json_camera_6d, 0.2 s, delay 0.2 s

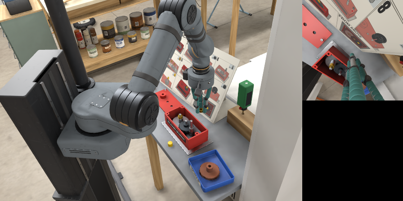R 212 35 1130, 12 76 64, 88 -38 29, 18. Base. Camera 1722, -11 -76 -64
{"arm": {"position": [0.212, 0.035, 1.130], "rotation": [-0.466, -0.528, 0.710, 0.877, -0.383, 0.291], "gripper": 0.018}, "base": [0.000, 0.000, 0.000]}

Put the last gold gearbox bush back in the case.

{"arm": {"position": [0.151, 0.050, 1.083], "rotation": [-0.465, -0.527, 0.712, 0.878, -0.378, 0.294], "gripper": 0.000}, "base": [0.000, 0.000, 0.000]}
